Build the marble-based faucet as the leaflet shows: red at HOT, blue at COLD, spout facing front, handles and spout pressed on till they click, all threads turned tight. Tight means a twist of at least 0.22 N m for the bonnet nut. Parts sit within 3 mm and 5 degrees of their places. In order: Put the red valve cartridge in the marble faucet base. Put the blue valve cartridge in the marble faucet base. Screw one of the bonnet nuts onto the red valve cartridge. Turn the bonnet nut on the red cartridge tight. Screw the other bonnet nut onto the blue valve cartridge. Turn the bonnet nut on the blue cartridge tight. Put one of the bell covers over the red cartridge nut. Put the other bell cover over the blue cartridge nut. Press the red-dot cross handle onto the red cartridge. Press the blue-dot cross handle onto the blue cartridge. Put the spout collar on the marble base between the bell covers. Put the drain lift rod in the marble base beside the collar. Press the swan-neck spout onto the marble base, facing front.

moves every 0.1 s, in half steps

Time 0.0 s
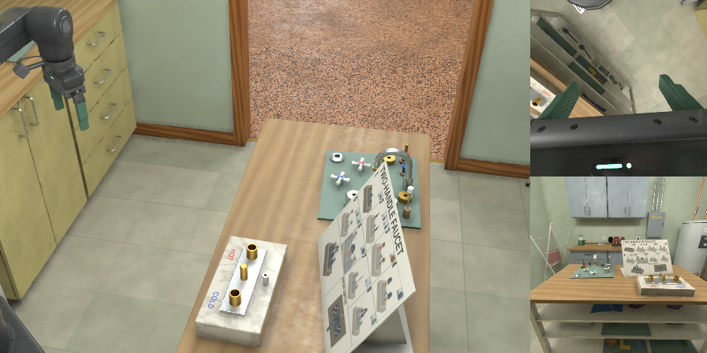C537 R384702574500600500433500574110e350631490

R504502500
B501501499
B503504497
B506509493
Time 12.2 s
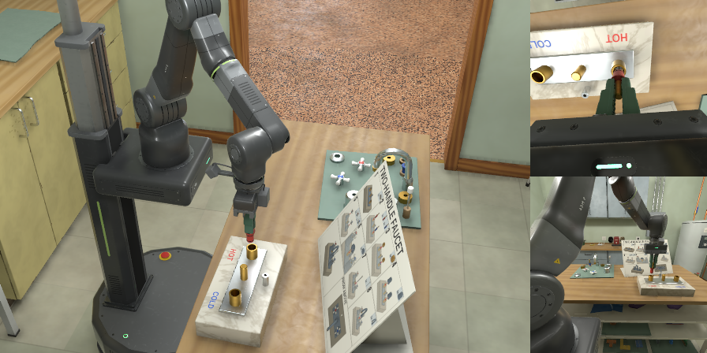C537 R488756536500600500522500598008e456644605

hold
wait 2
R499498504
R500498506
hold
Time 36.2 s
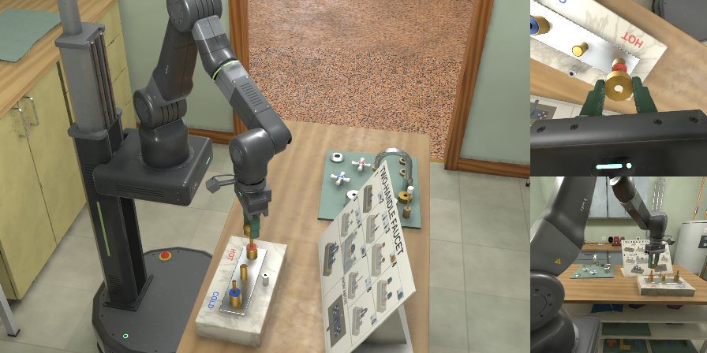C537 R489757535500600501467499594037e457645604

hold
hold
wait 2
R499498504
R500498506
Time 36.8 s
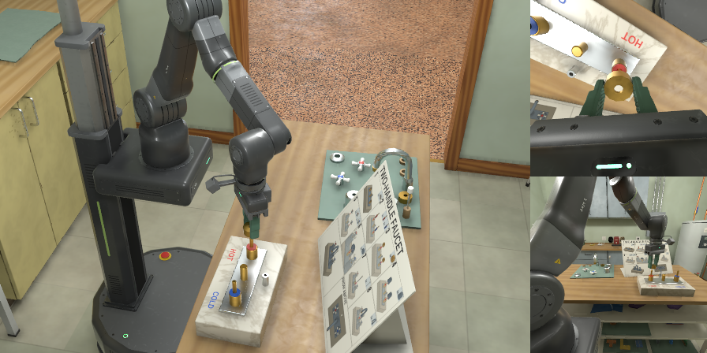C537 R489757535500600500467499594037e457645604

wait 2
R497498503
hold
R497504503498500499500
R499516502
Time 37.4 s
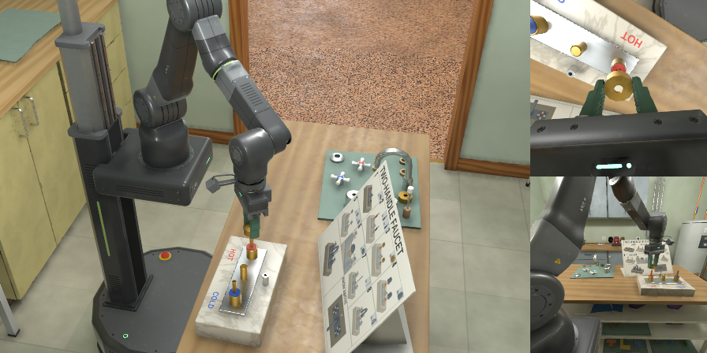C537 R489757536500600500466500594037e457645604

R499528502
R500532503
R500530503
R499530504
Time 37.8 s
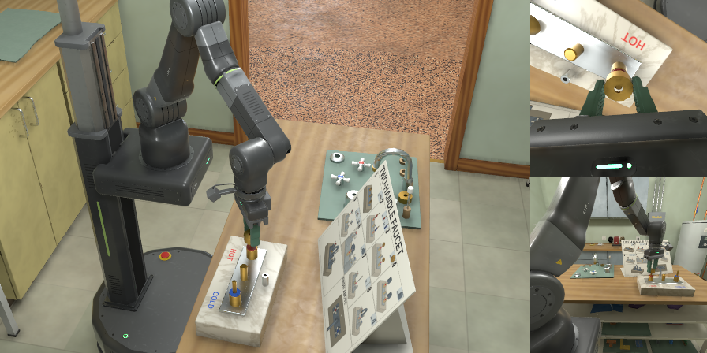C537 R489764536500600500467500594037e459647601

R497530503
R499526502
R499516502500480500500
R499506502500440500500
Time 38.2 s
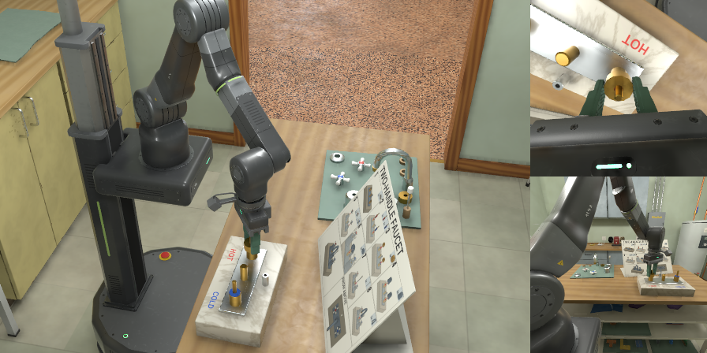C537 R489770536500600500461500592037e461649599

R499500502498410499500
R499498502498400499500
R497496503500398500500
R499498502500398500500
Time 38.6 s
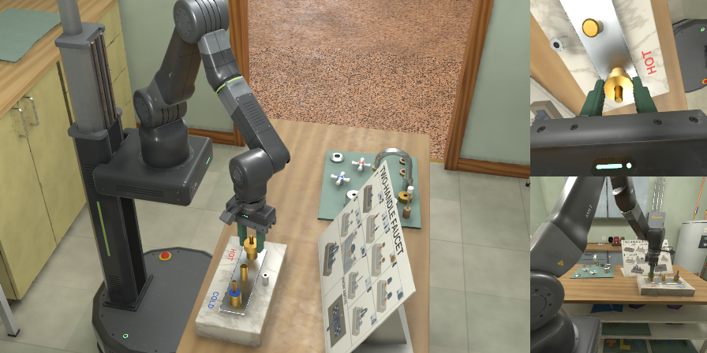C537 R489770536500600500409500542037e461649599

R500498503500398500500
R500498503500398500500
R499500502498418499500
R497504503498460499500
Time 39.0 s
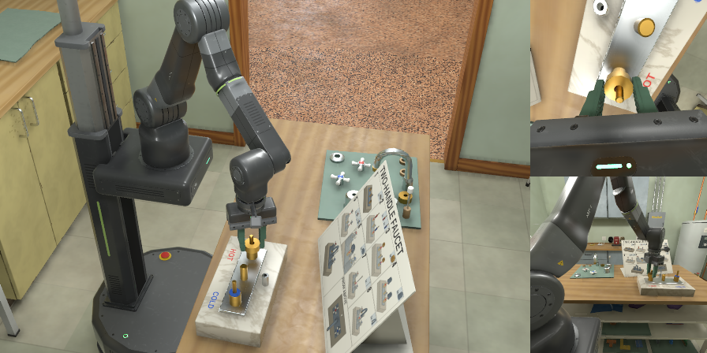C537 R489771536500600500404500471037e461649599

R497506503500512500500
R499504502500566500500
R499504502500602500500
R499504502500614500500
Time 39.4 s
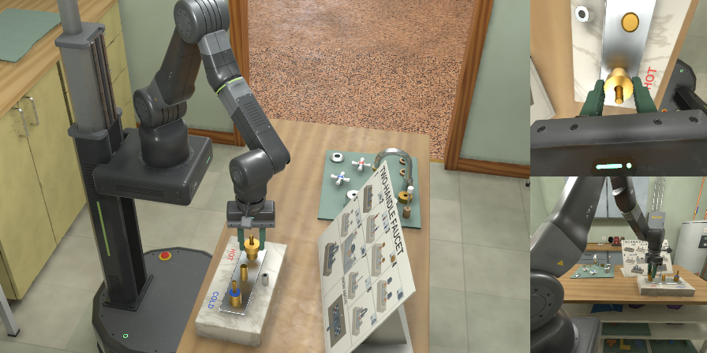C537 R489771536500600500401500510037e462650598

R499504502500614500500
R499504502500616500500
R499504502500616500500
R499504502501616498500
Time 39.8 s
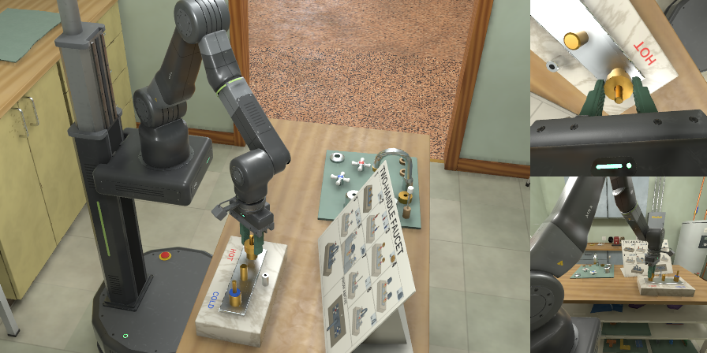C537 R489771536500600500443500582037e462650598

R499504502501616498500
R499504502500616500500
R499504502500616500500
R499504502500616500500
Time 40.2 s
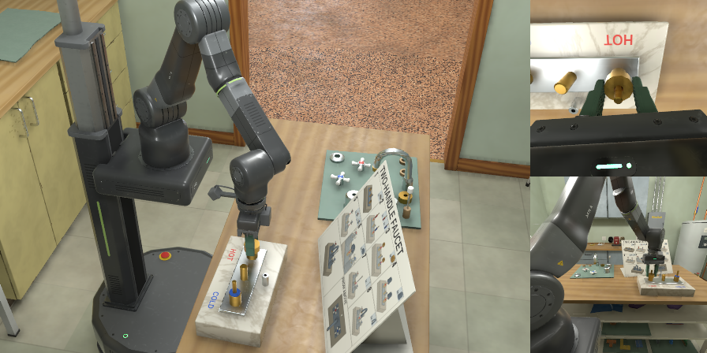C537 R489771536500600500527500596037e462650598

R499504502500616500500
R499504502500616500500
R499504502500616500500
R499504502500616500500
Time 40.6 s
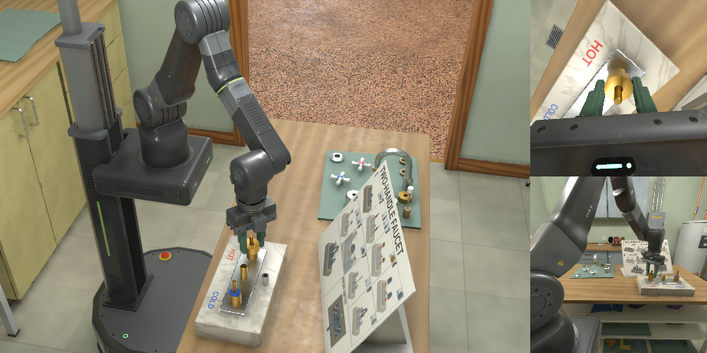C537 R489771536500600500591500542037e462650598

R499504502500616500500
R499504502498616499500
R499504502498614499500
R499504502500614500500
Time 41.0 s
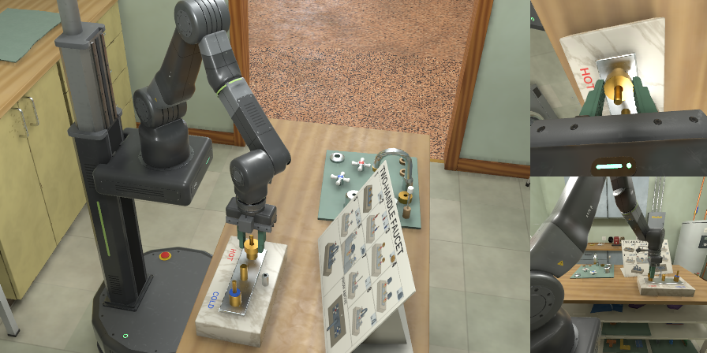C537 R489771536500600500595500468037e462650598

R499504502498616499500
R499504502498616499500
R499504502500616500500
R499504502498616499500
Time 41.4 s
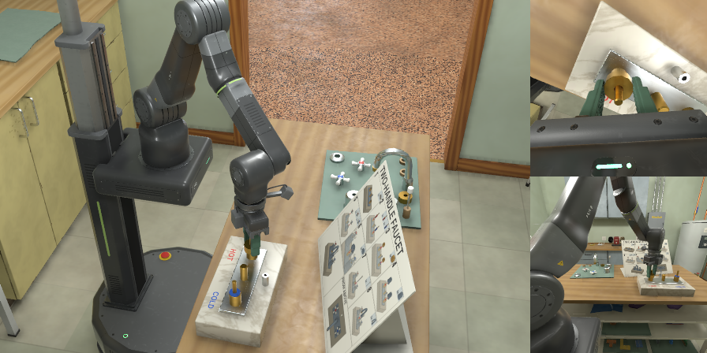C537 R489771536500600500527500404037e462650598

R499504502498616499500
R499504502500616500500
R499504502500594500500
R499504502498550499500
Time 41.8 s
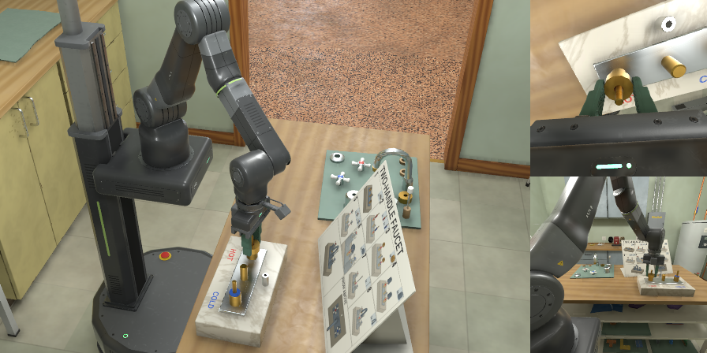C537 R489771536500600500449500414037e462650598

hold
hold
R499498502
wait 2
R499498502500500500500
R499498502500500500510
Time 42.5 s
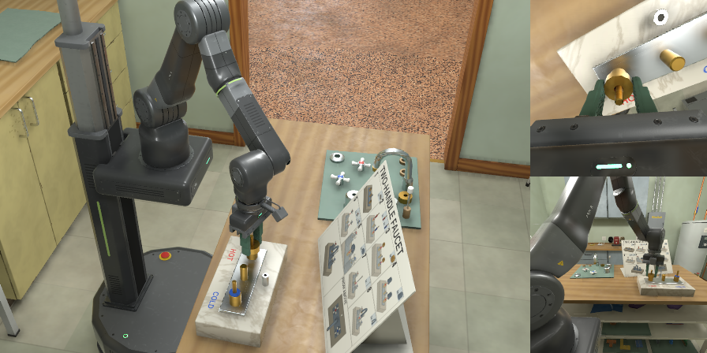C537 R489771536500600500444500417037e462650598

hold
hold
hold
R499498502500498500500
R499500504500466500500
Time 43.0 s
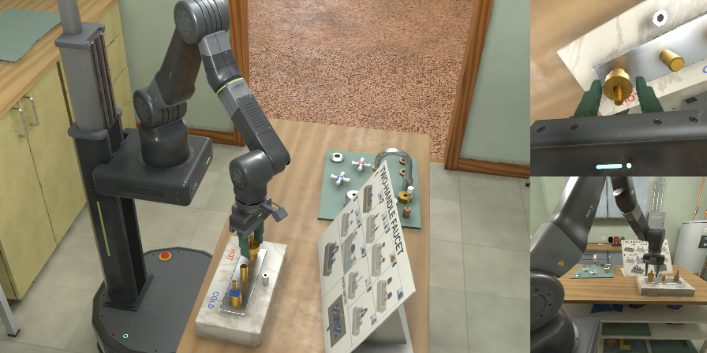C537 R489771536500600500444500417047e462650598

R499502504500422500500
R499502504500396500500
R499500502500388500500
R499498502500388500500
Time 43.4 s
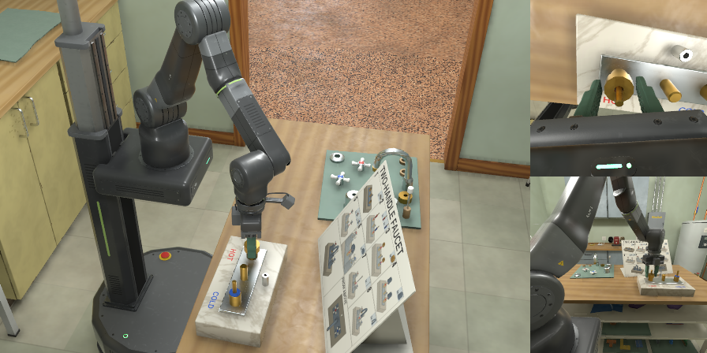C537 R489772536500600500512500401047e462650598

R499498502500388500500
R499498502498388499500
R499498502498388499500
R497498503500390500500
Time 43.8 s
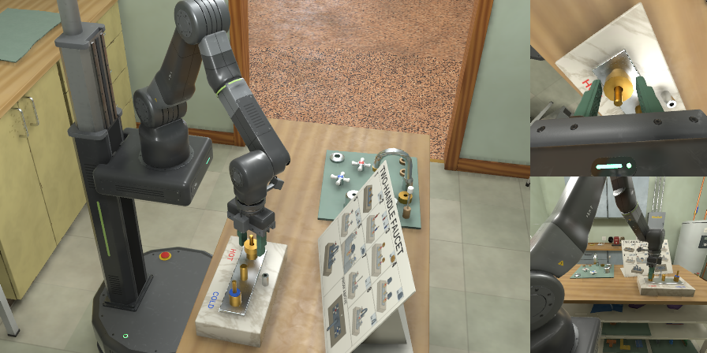C537 R489772536500600500583499444047e462650598

R499498504500390500500
R500498503500388500500
R499498502499388502500
R499498502499388502500
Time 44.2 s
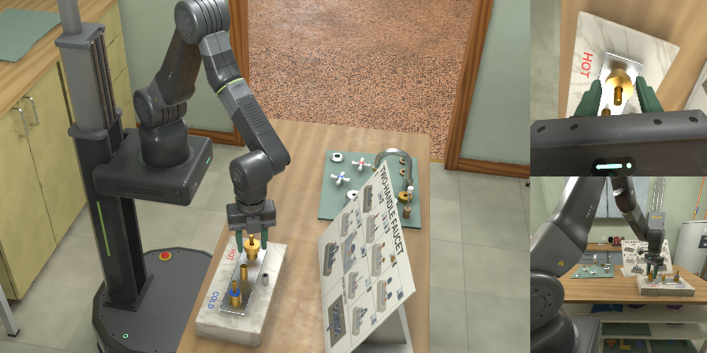C537 R489772536500600500597500526047e462650598

R497498503500388500500
R497498503500388500500
R499498502500388500500
R500498503500390500500
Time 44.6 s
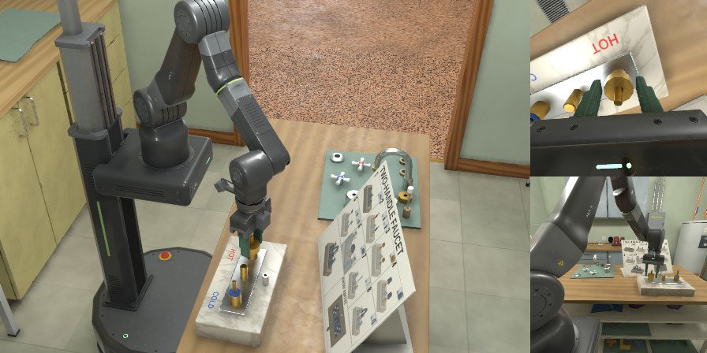C537 R489772536500600500543500590047e462650598

R499498502500390500500
R499498502500388500500
R499498502500388500500
R499498502498388499500
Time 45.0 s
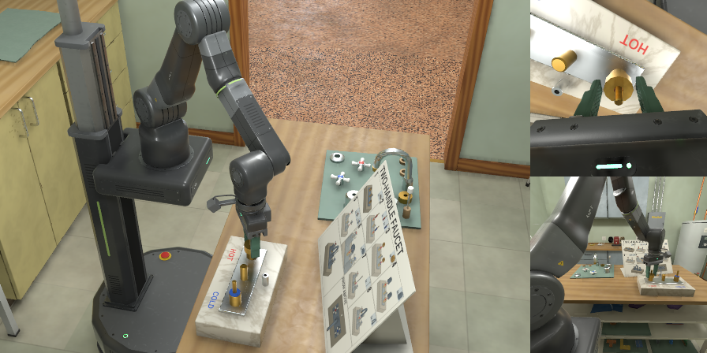C537 R489772536500600501470500595047e462650598

R499498502498390499460
R497496503499422502460
R500498503499468502460
R500498503
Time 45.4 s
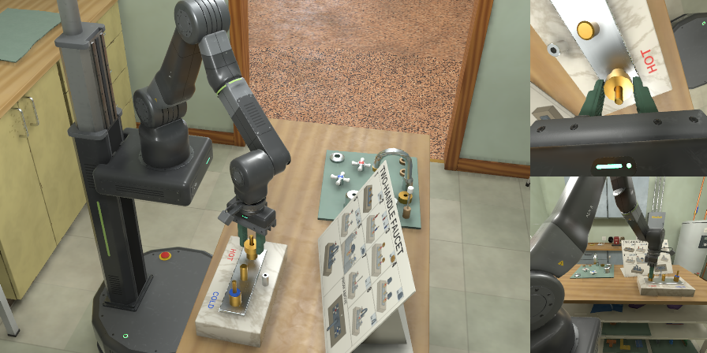C537 R489771536500600500417500556037e462650598

R497500503500500500490
R497500503500500500490
R497500503500502500490
R497500503500534500500
R497500503500580500500
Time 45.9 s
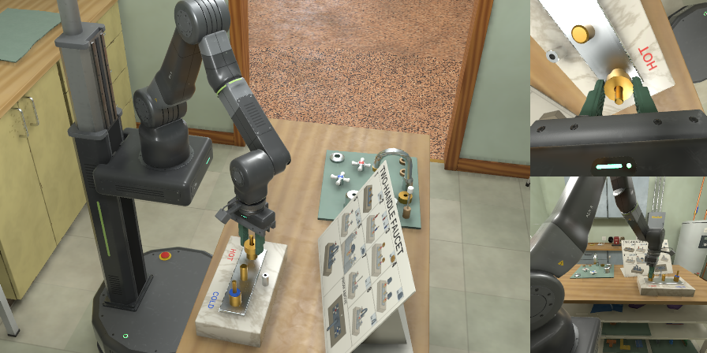C537 R489771536500600500429500571037e462650598

R499500504500606500500
R499500504500610500500
R499500502498610499500
R499500502498610499500
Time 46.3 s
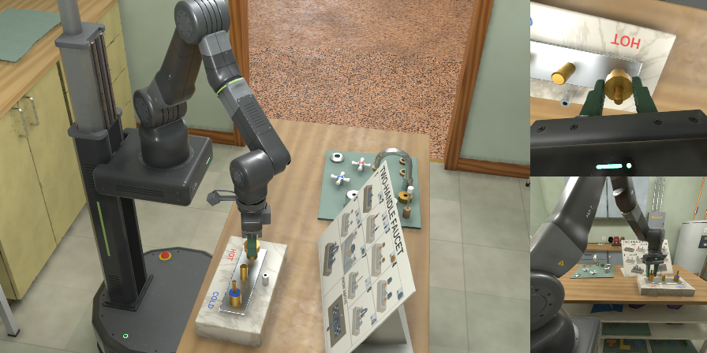C537 R489771536500600500506500600037e462650598

R499500502498610499500
R499500502498612499500
R499500502500612500500
R499500502500610500500
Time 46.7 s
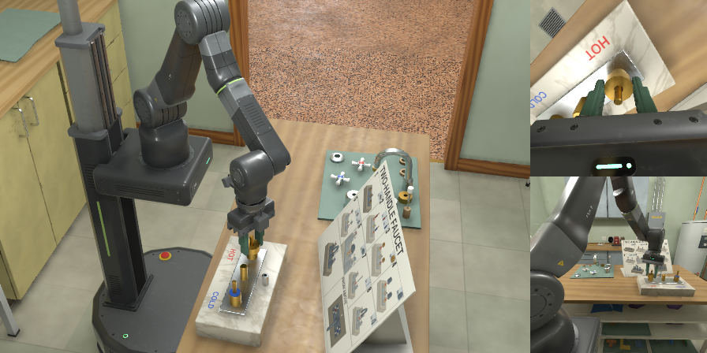C537 R489771536500600500579500561037e462650598

R499500502498610499500
R499500502500612500500
R499500502500612500500
R499500502500610500500
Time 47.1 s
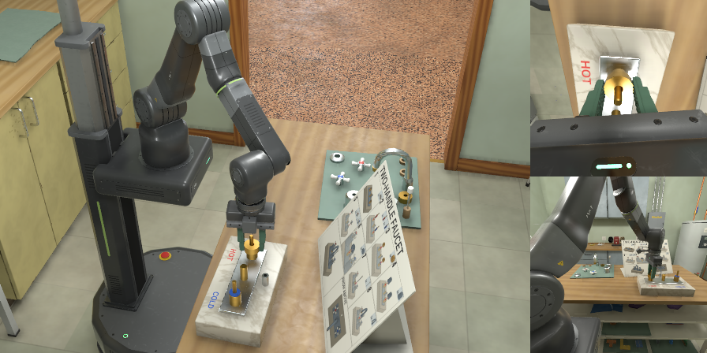C537 R489771536500600500598500481037e462650598

R499500502500610500500
R499500502500612500500
R497500503500612500500
R497500503500610500500
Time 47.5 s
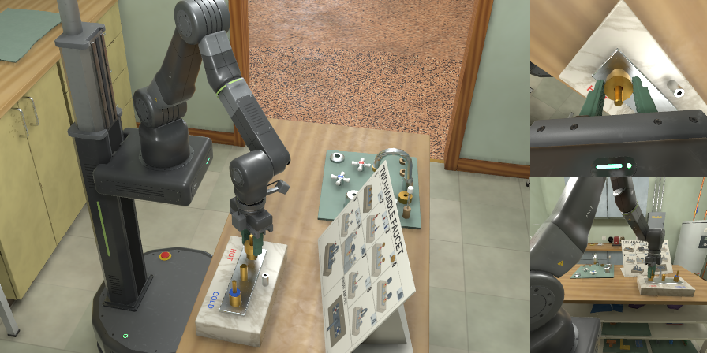C537 R489772536500600500550500414037e462650598

R497500503500610500500
R497500503500610500500
R497500503500610500500
R497500503500610500510
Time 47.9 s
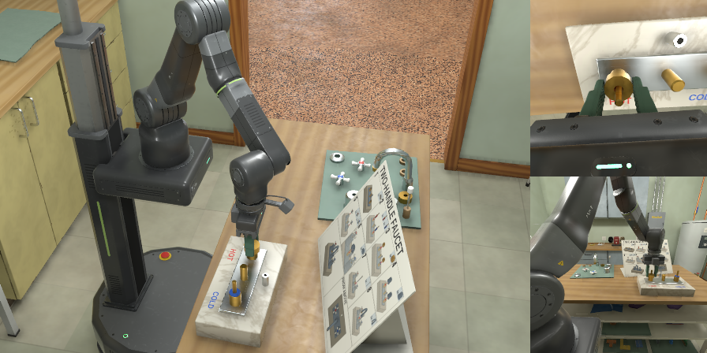C537 R489772536500600500469500405037e462650598

R497500503500580500500
R497500503500538500500
R497500503500512500500
hold
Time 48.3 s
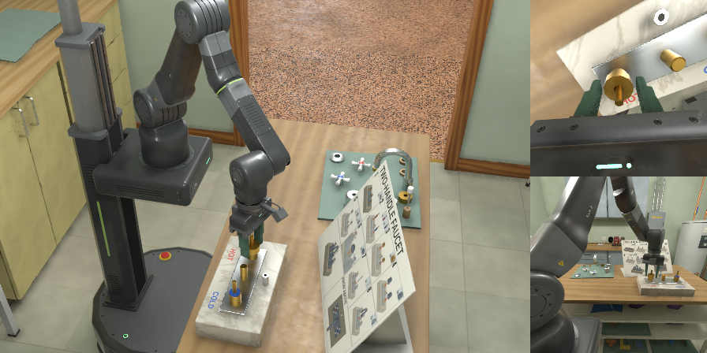C537 R489772536500600500444500417047e462650598

R499498502500500500500
hold
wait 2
R500498503500452500500
R500498503500404500500
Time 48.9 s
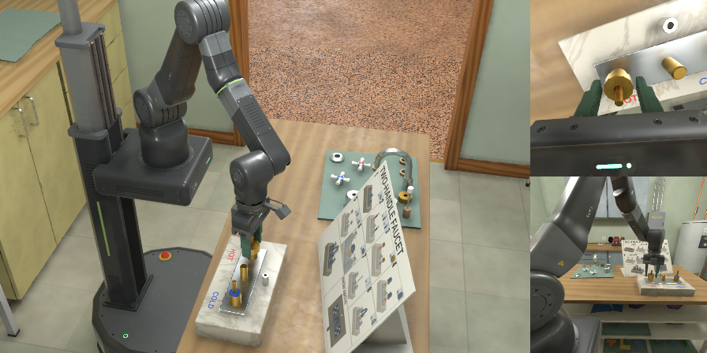C537 R489772536500600500466500406047e462650598

R499498502500390500500
R499498502500390500500
R497498503500388500500
R497498503500388500500
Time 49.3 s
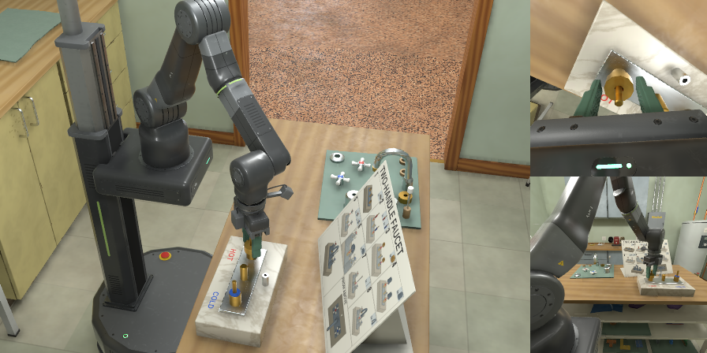C537 R489772536500600500549500413047e462650598

R499498502500388500500
R499498502500388500500
R500498503500388500500
R500498503500390500500
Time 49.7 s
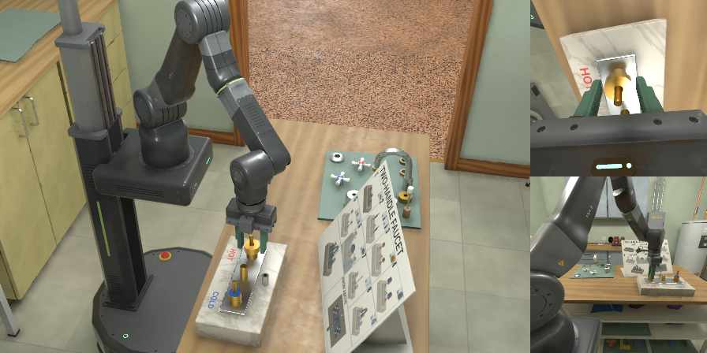C537 R489772536500600500598500480047e462650598

R499498502500390500500
R497498503500388500500
R497498503500388500500
R499498502500388500500
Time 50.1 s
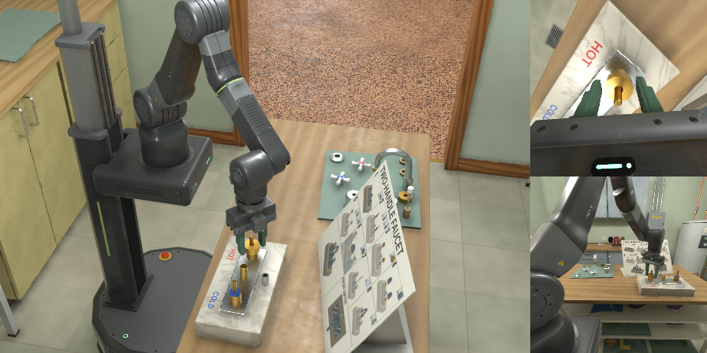C537 R489772536500600500579500561047e462650598

R499500502500388500500
R499500502500388500500
R499498502500390500500
R500498503500390500500
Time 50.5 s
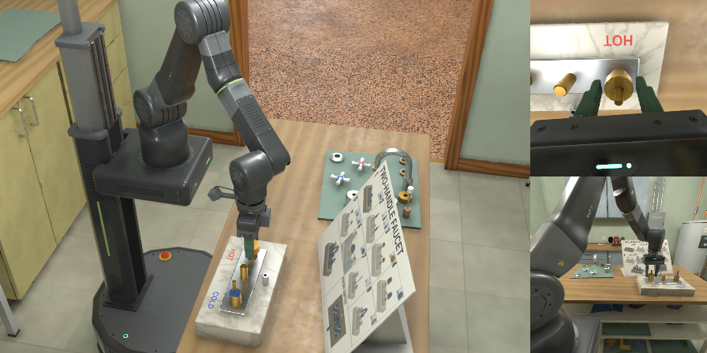C537 R489772536500600500507500600047e462650598

R499498504500388500500
R499498502500388500500
R499498502498388499500
R499498502498396499460
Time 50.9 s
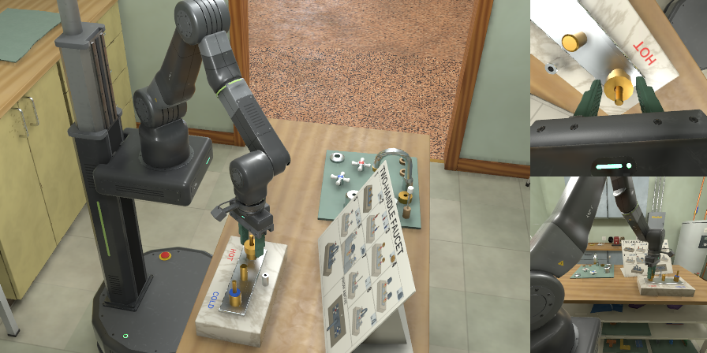C537 R489772536500600500436500577047e462650598

R497498503500436500460
R499498502500478500460
R499498502500498500463
R497498503500508500500
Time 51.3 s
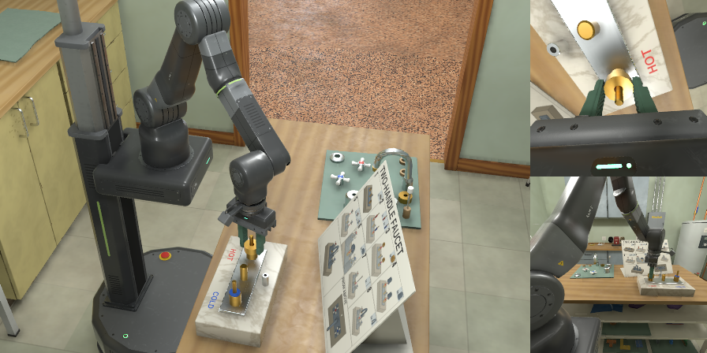C537 R489772536500600500418500557037e462650598

R497498503500548500500
R497498503500590500500
R497498503500608500500
R497498503500610500500
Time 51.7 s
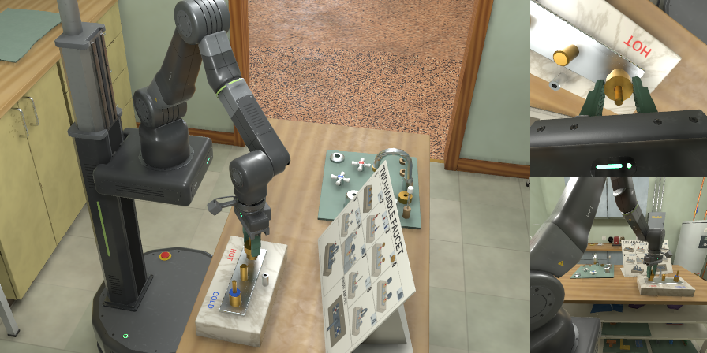C537 R489772536500600500470500595037e462650598

R497498503500610500500
R497498503500610500500
R499498502500612500500
R499498502500612500500
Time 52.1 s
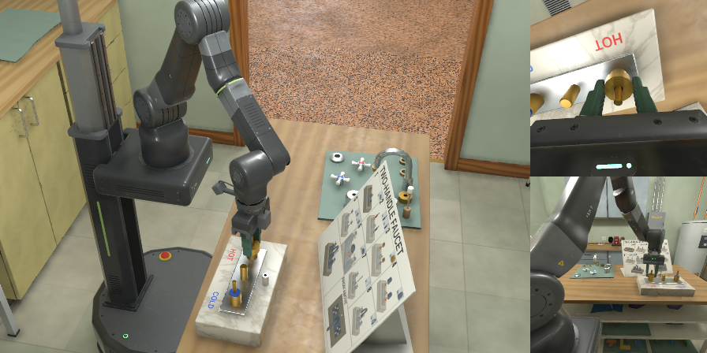C537 R489772536500600500552500585037e462650598

R499498502500610500500
R497498503500610500500
R497498503500610500500
R497498503500612500500
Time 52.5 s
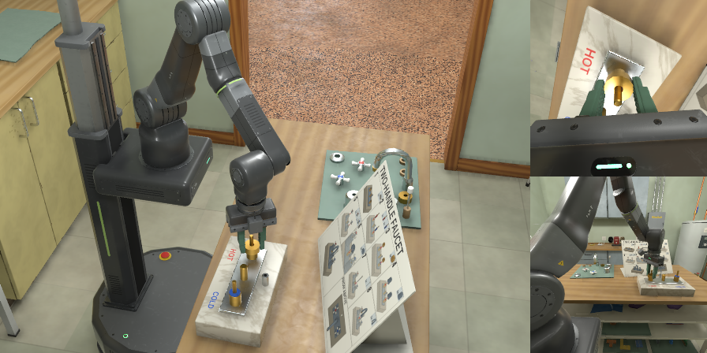C537 R489772536500600500598500517037e462650598

R497498503500612500500
R497498503500610500500
R497498503500610500500
R497498503500612500500
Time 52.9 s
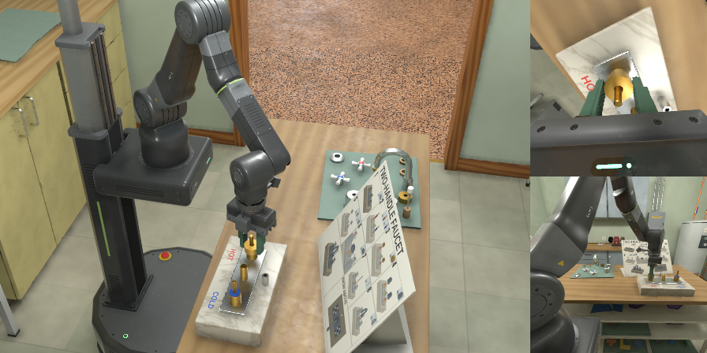C537 R489772536500600500578500437037e462650598

R497498503500612500500
R497498503500610500500
R497498503500610500500
R497498503500610500500
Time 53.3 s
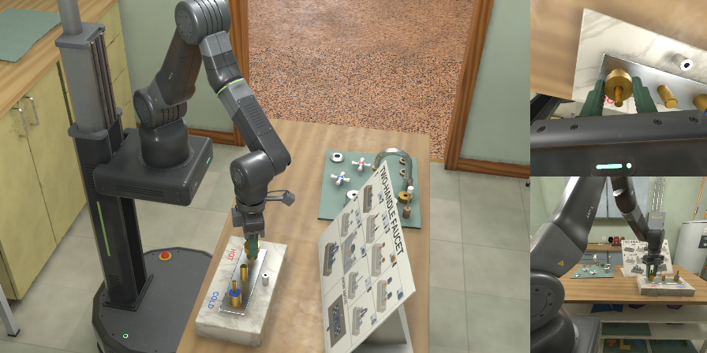C537 R489772536500600500515500401037e462650598

R497498503498612499500
R497498503498604499510
R497498503500568500500
R497498503500528500500
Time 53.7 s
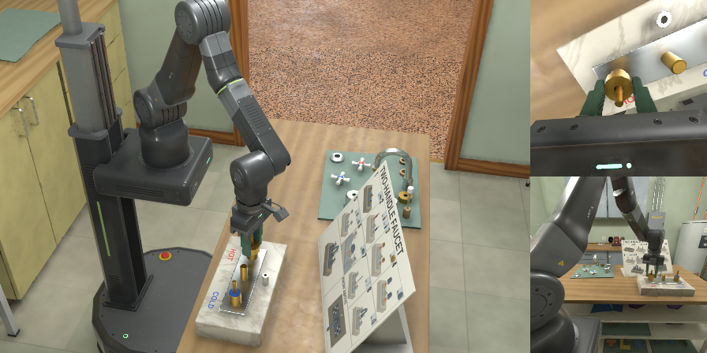C537 R489772536500600500445500416037e462650598

R497498503500508500500
hold
hold
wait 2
R499498502498454499500
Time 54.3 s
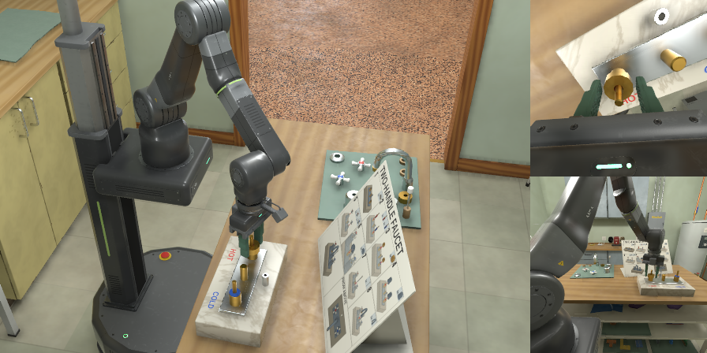C537 R489772536500600500444500417047e462650598

R499498502498406499500
R500498503500392500500
R500498503500392500500
R499500502500390500500
